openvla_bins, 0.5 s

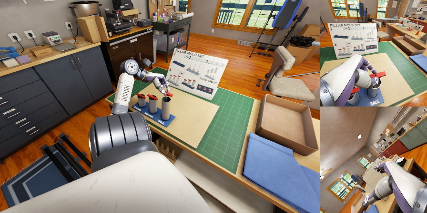R 550 410 19, 21 -70 68, 96 2 -28, 96, tips 15 -12 123, 21 106 124, 4 106 125, -13 107 122, -28 104 102. L 32 -79 665, 53 81 25, -59 56 -58, 3, tips 15 -34 124, 16 -58 125, 7 -45 62, -10 -42 56, -22 -42 51. Base. Head 65 44. Camera 626, 0 -72 -69

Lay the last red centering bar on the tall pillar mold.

128 128 128 128 128 128 255 128 128 128 128 128 128 128 128 128 128 128 128 128 128 128 127 131 130 125 126 128 0 129 128 128 128 128 128 128 128 128 128 128 128 128 128 128 128 128 128 128 128
